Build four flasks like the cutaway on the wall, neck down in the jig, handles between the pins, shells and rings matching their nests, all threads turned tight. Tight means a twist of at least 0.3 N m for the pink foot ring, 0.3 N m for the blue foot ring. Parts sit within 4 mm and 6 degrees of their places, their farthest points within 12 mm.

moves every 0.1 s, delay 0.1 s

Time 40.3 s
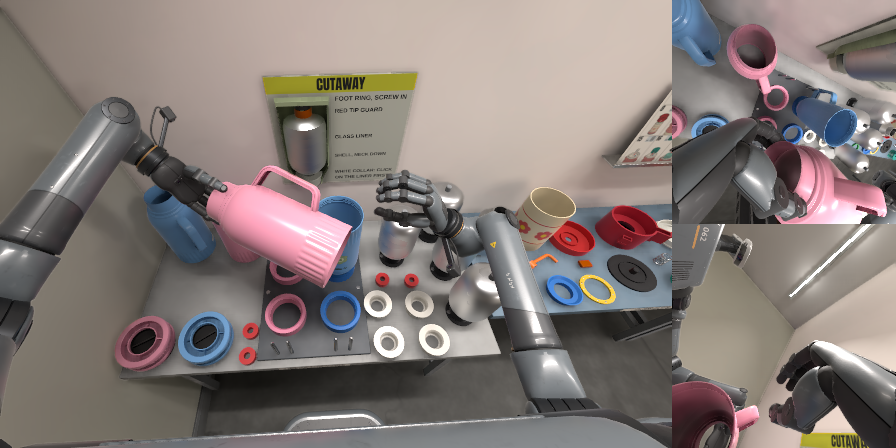C552 R522602342401500513500400499029t517524623i526570625m506570625r485569621e577620251 L442613353591512460506401484074t517497624i528408625m506404624r484412621e391586277

R502499500500499501500 L511498499487490491500
R500500500 L511499499488490491500
L510499499488490492500
L509499499489492493500
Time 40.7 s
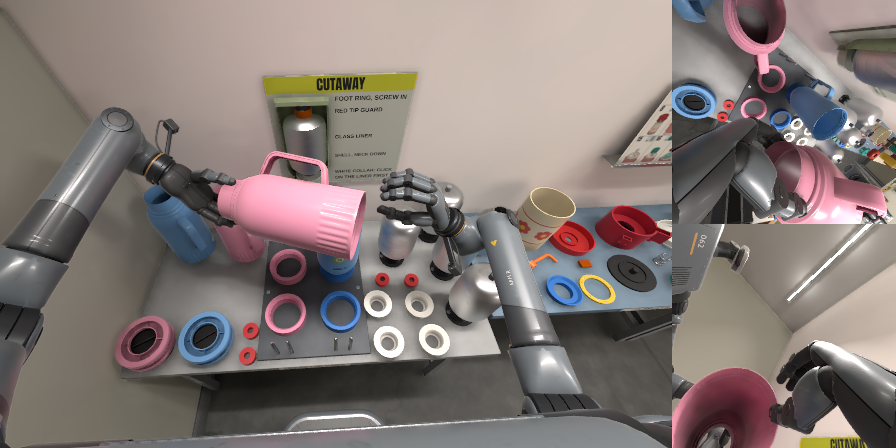C552 R523602342401498512502400498029t517524623i526570625m506570625r485569621e576620253 L448612353596494473495400503074t517497624i528408625m506404624r484412621e393589276

L508499499491493494500
L506499500492494495500
L505499499494495496500
L503499500496497497500
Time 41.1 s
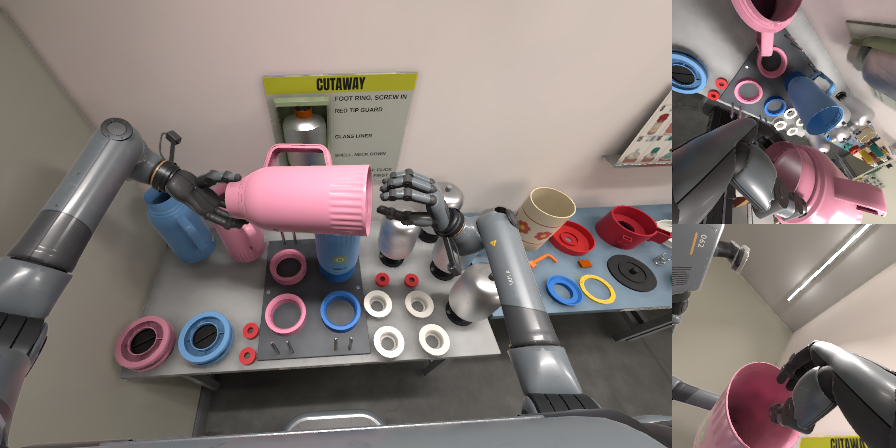C552 R523602342401498512502400499029t517524623i526570625m506570625r485569621e576620253 L451611353598484485486402516074t517497624i528408625m506404624r484412621e393592273

hold
hold
hold
hold
R490503500t500494500i501506500m500506500r499506500
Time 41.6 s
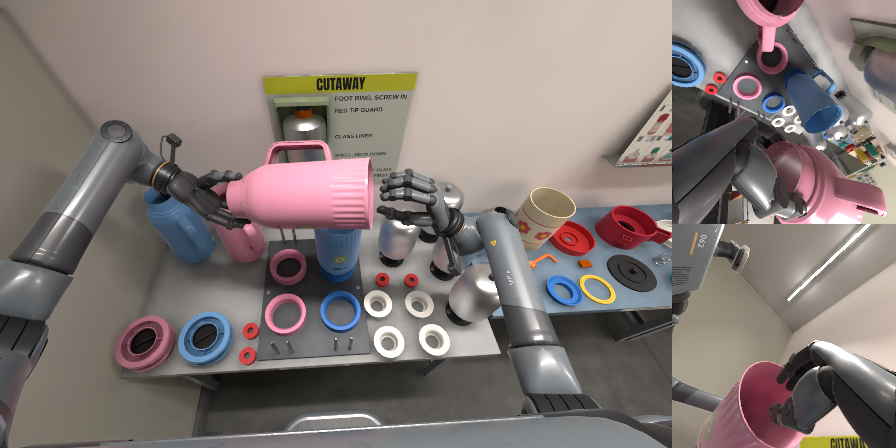C552 R523602342401498512502400499029t517524623i526570625m506570625r485569621e576620253 L451611354597482487484403518074t517497624i528408625m506404624r484412621e394593273

R480507500500501501500t500488500i501511500m500511500r499512500
R473508502t500483500i502516500m500516500r499513500
R472506503t500481500i502517500m500518500r499515500
R477504502t500478500i502518500m500518500r498518500
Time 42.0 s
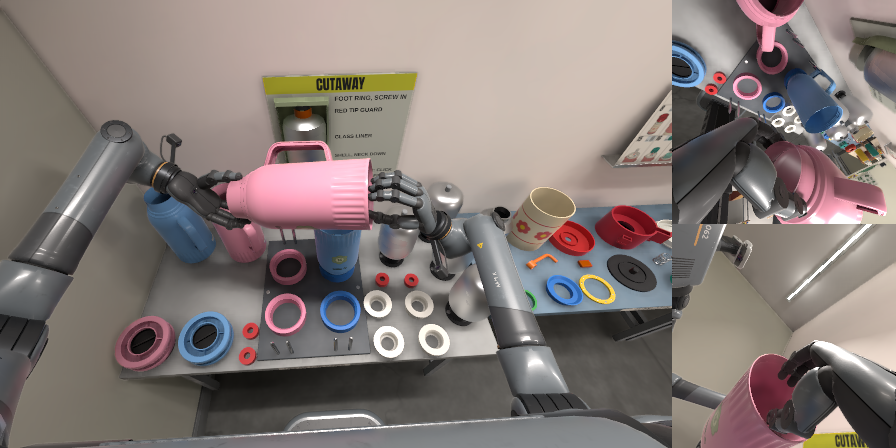C552 R516604343401497513503400499048t517515623i527580625m506580625r485579621e572622253 L451611354598482487485403518074t517497624i528407625m506404624r484412621e394593273

R485503501t501474498i501515501m500518500r498517500
R494502500t501473494i501512500m500516500r499514500 L502497499
Rt502478492i501508499r499508500
Rt502479492i501505499m500509499r499508499
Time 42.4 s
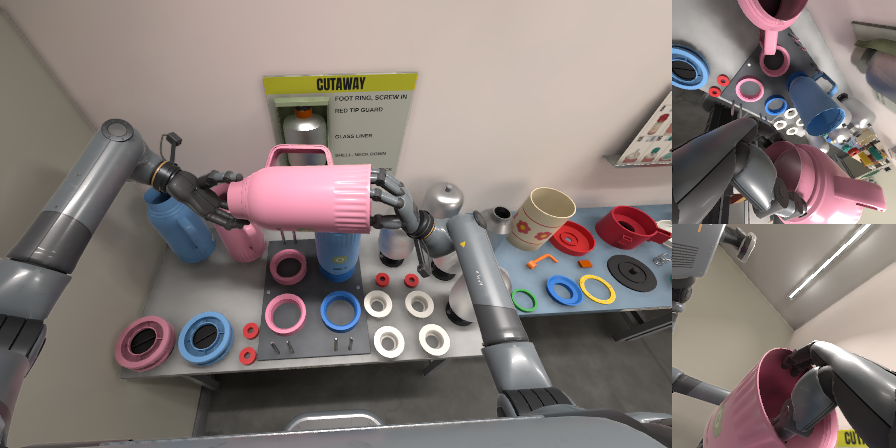C552 R509605343401497513503400498087t516496624i529601625m506599626r483598622e569622255 L451612353598485487488402518074t517497624i528407625m506404624r484412621e393592273

Rt502477491i501506498m500509498r499510498
Rt502475490i501507498m500510498r499511498
Rt503473489i501508497m500511497r499512497
R500502499t503471488i501508497m500512497r499512496
Rt503469487i501509497m500512497r499513496
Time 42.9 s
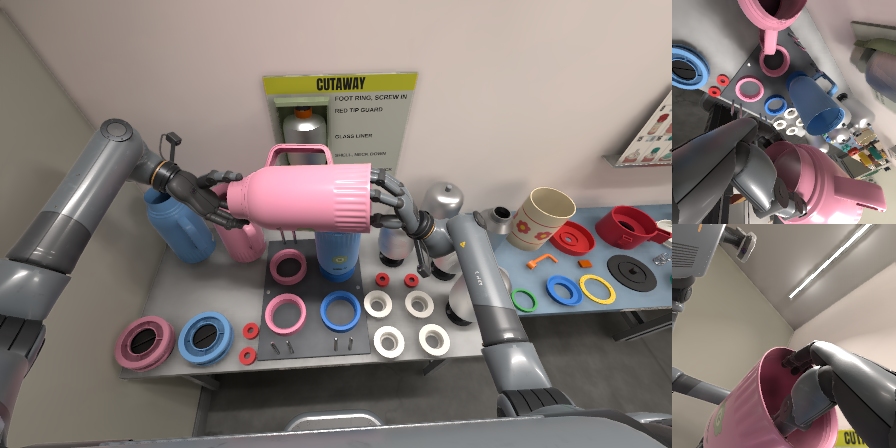C552 R509605343401497513503400498088t516498625i529602625m506603626r482602623e569622255 L451611353598485487487402518074t517497624i528407625m506404624r484412621e393592273

Rt503466485r499514495
R499502500t503464484i501509496m500512496
Rt503462482i501509496m500512496r499515495
Rt503460481i501509496m500513496r498515494
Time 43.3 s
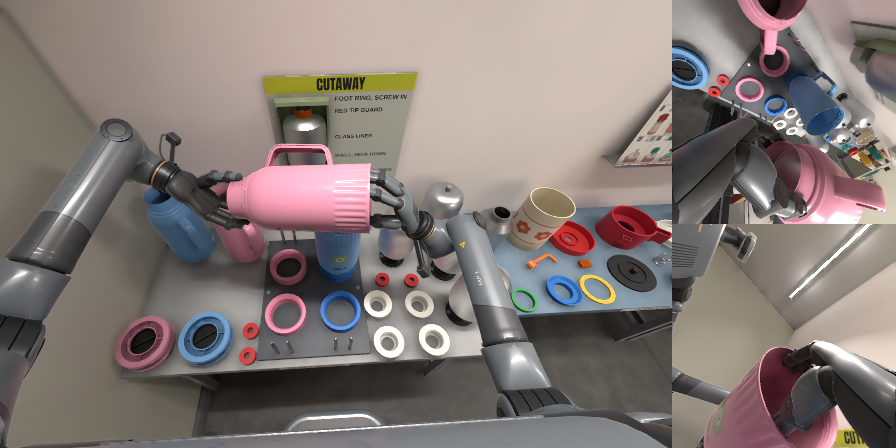C552 R509605343401497513503400498088t517499625i529604624m506604625r482602622e568622255 L451611353598485487487402518074t517497624i528407625m506404624r484412621e393592273

R500504499t503459480r498517494
Ri501511496m500516496r498518493
R499504499t504459480m500516495r498519493
R499504499i501510496m500516495r498519493
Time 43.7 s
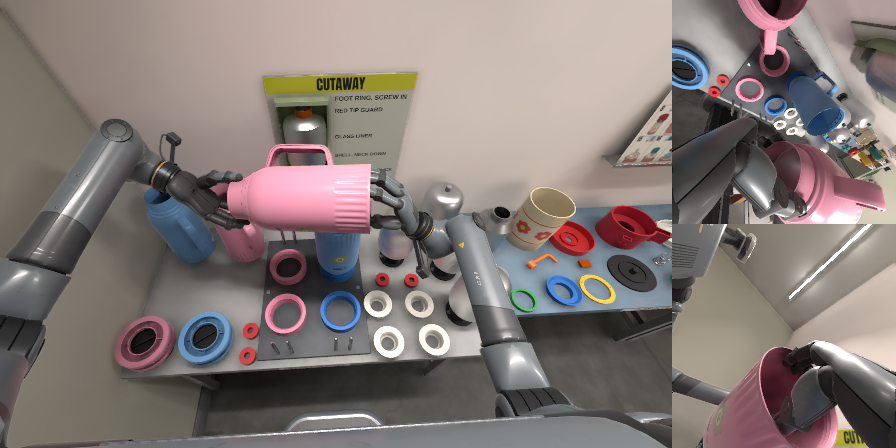C552 R509606343401496513504400498089t517499625i529604623m506604625r482603622e568622255 L451611353598485487487402518074t517496624i528407625m506404624r484411621e393592273

Rt505458479i501509496r498519492e504499501
Rt505457479i501507497r498520492
Ri501506498m500516495
Rt505457478i500504499r498521491
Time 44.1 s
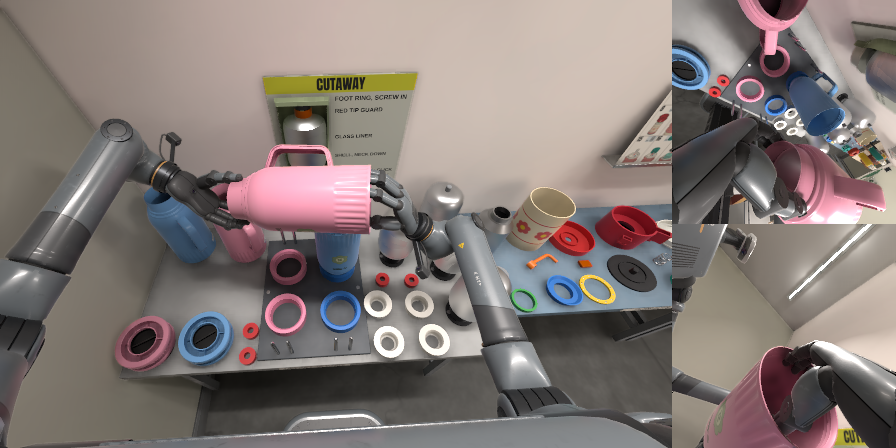C552 R509606343401496513504400498089t517499625i529605623m506605625r482603622e569622255 L451612353598485487488402518074t517496624i528407625m506403624r484411621e393592273

Rt506457478i500501500m500517495r498522491
Rt506456477i500499500m500517494r498522490
Ri500497501r498522490
Rt507456478i500497502r498523490
Ri500501501
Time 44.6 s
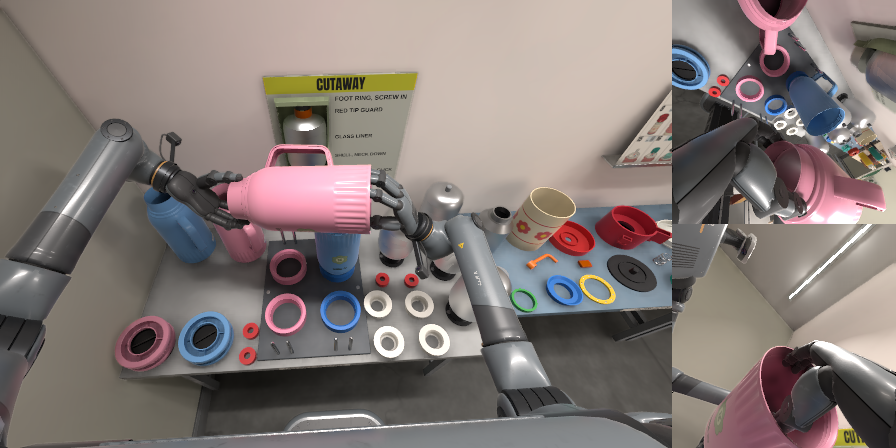C552 R509606343401496513504400498088t517500625i529603623m506606625r482604622e569622255 L451612353598485487488402518074t517496624i528407625m506403624r484411621e393592273

Ri500502500r498524490
Rt508456479i500502499m500517494r498524489 L501499500500500497500t501467496i499521500m500513500r500505500
Rt508456479r498524489 Lt500487500i500508501m500505500r500502500
Rt508456480r498525489 Lt500501500i500499500m500499500r500499500
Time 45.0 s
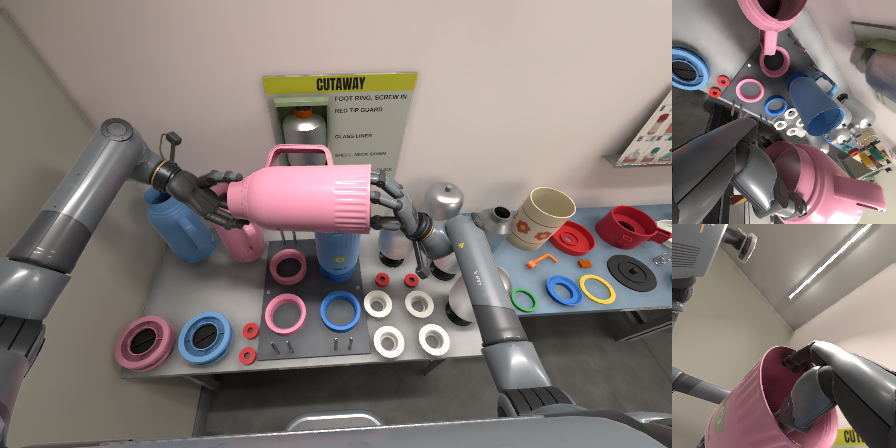C552 R509606343401496513504400498088t517501625i529604624m506607625r482605622e569622255 L451611353598486486488402517075t517497624i528407625m506403624r484411621e393592273

Rt509457480 Lt500501500i500499500m500499500r500499500
R500501500499499499500r497525488 Lt500502500i500499500m500499500r500498500
Rm500517495r497526487 Lt500502500i500499500m500499500r500498500
Rt509457480 Lt500506500i500496501m500496501r499494500
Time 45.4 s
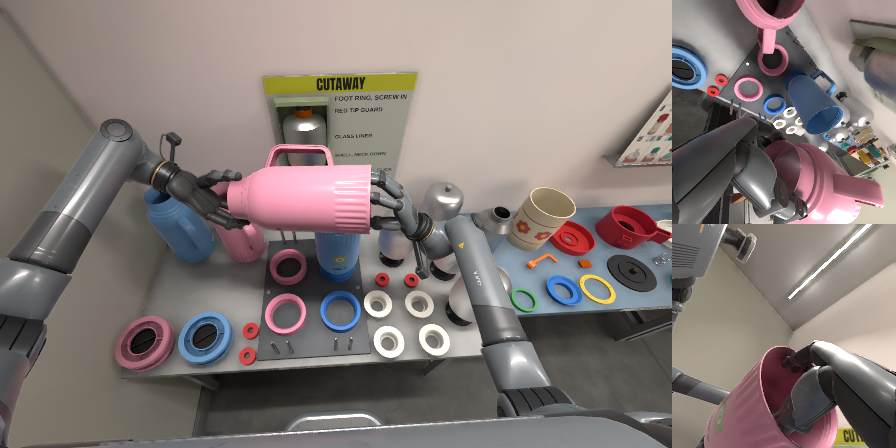C552 R509606344401496513504400499087t517500625i529602625m506606625r482604622e569622255 L451611353598483486486403518080t517499624i528404624m506400624r483409621e393592273

Rt510458480r497527487 Lt500511499i501492500m500491501r499486500
Rm500518494r497529486 Lt500513498i501492499m500492501r498483499
Li501495498m500495500r499489500
Rr497530485 Lm500500499r500497500
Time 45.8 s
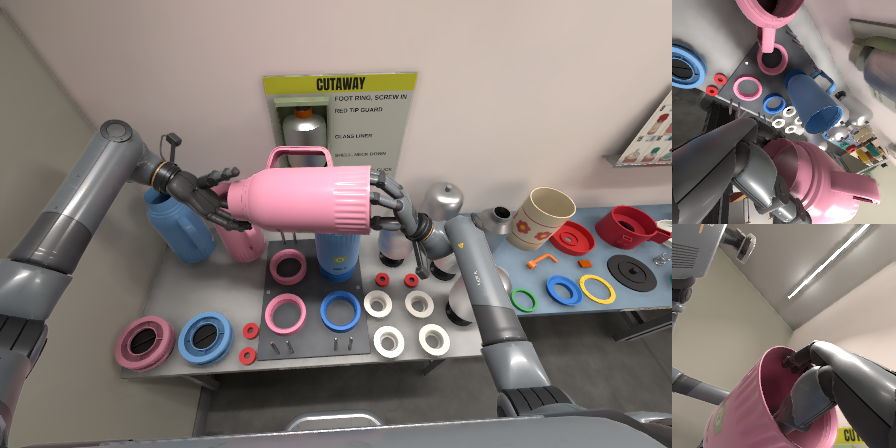C552 R509607343401496513504400499088t518499625i529602625m506605625r482603622e569622255 L451611353598483487485403518096t517511623i529393623m506391625r482393620e393593273

Rm500519493r497531485 Li500499499m500502500
Rr497531484 L499500500m500502500
Rr497532484 L491502501i500501500r500501500
L481503501i500502501
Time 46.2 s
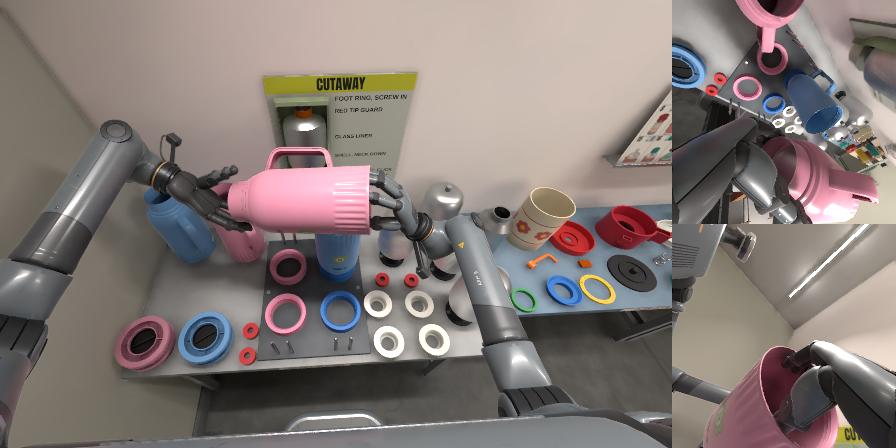C552 R509607343401497513503400499088t519499625i529602625m506606625r482604622e569622255 L451611354598482487485403518096t517513622i529392622m506392624r482392621e393593273

Rt508458480m500519493r497532483 L472505500502501500500m500501500
Rr497533483 L470506498504503500500
R499493499499501497500r497533482 L479505489508507501500
R498486499498502493500m500519493 L491504479512510501500
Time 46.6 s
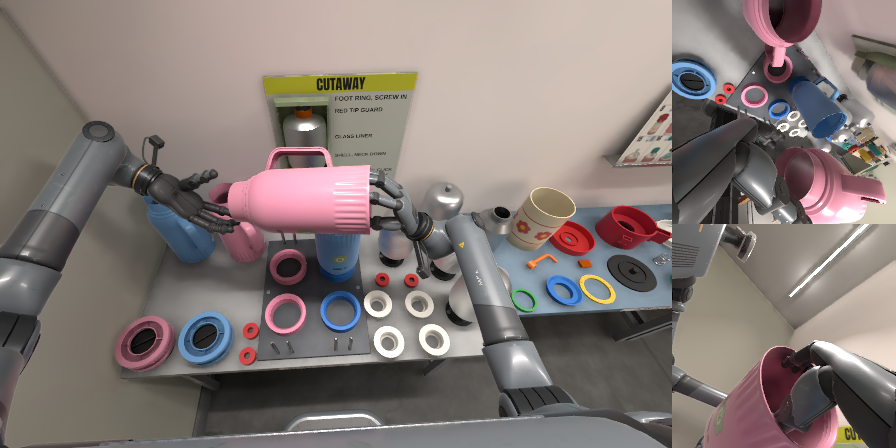C552 R509606343401498513502400499087t519500625i529602625m506606625r482604622e569622255 L439614353597483483485402514096t517513622i529394623m506393625r482393621e393591273

R495480499497502489500r497533481 L499503474514511501500
R489477498497503487500r496535481 L501502473514512502500
R480486498496503485500 L502502475514512502500
R473498498495504484500e520492501 L502502476514512501500
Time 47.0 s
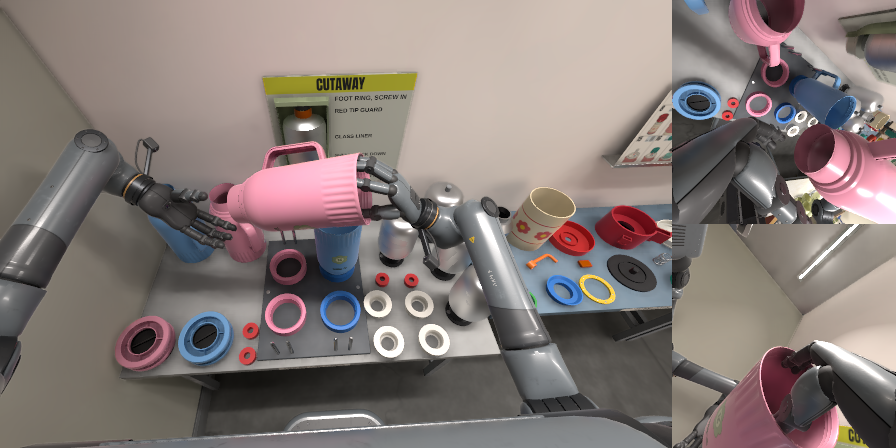C552 R505599343403517516484401504088t519499625i529602625m506605625r482603622e575621253 L438615342593491464488401496096t517513622i529394623m506393624r482393621e389592267

R470508499495504484500m500521492 L502502477514512501500
R471514500495504483500 L503501478514512501500e490495485
R473517501495504482500 L503501478514512501500e487490485
R474518503496504482500m500520493 L503501477514512502500e489492485
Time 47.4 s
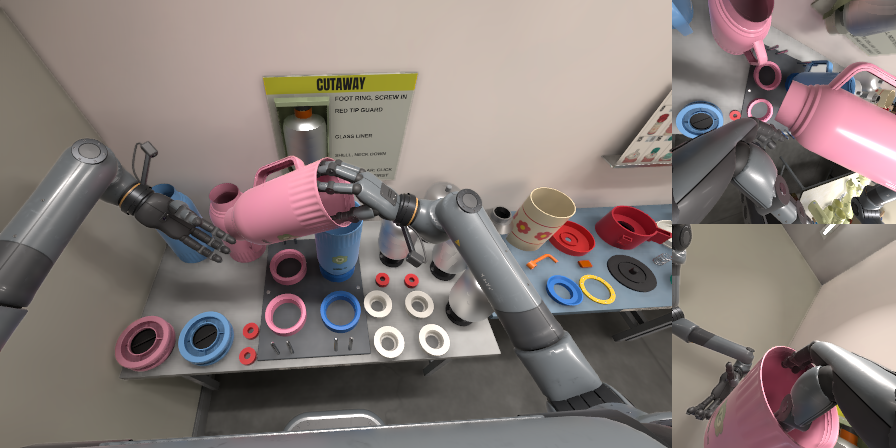C552 R492604343411542519460410514088t519500625i529602625m506607625r482605622e584617254 L439616331585501447487404477096t517513622i529394623m506393624r482393621e386592260

R475519506496504483500m500520493 L501502478514512501500e492496484
R475519508495504483500t508458480 L499502480514512501500e494498484
R476519511495504482500r497533481 L496502481514511501500
R476519513496504482500t508459481e493488531 L494502481514512501500
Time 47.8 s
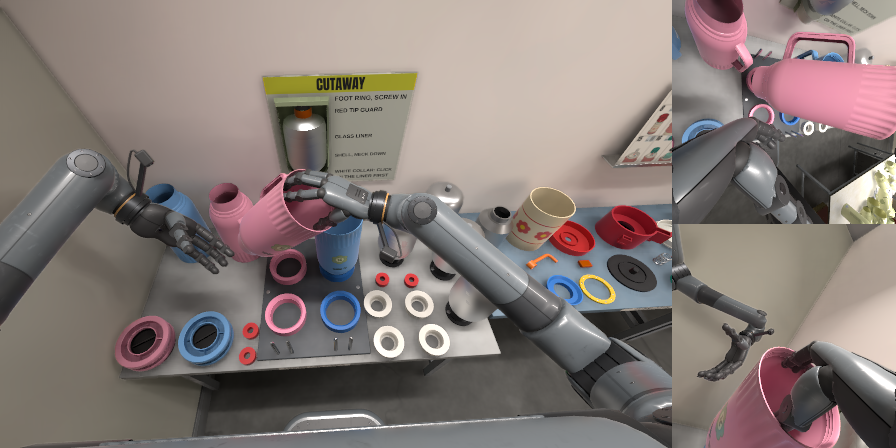C552 R482613346427566519439425524089t519500625i529602625m506607625r482604622e592609266 L439617321574516435483410459096t517513622i529394623m506393624r482393621e382589253

R477519514496504482500m500519493e478500524 L490502483514512502500
R477519515495504482500 L487502486514512502500
R477519517495504482500 L485502490514511501500
R478520518496504482500i501505498 L484502493514512501500
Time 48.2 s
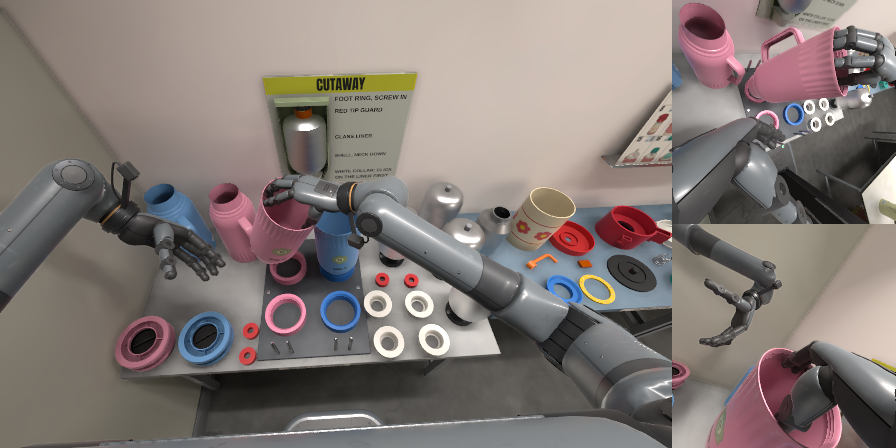C552 R472622352448584517423446533086t519501625i529602625m506606625r482603622e585606278 L434619314561532428476421444096t517513622i529394623m506393624r482393621e379588247

R479520518496504482500i501506498 L483502495514512501500
R479520519496504483500i500505499r496535481 L483502497513512501500
R482516517496504485500 L484501499514512502500
R485514514497503487500t507459481 L483501500514511502500
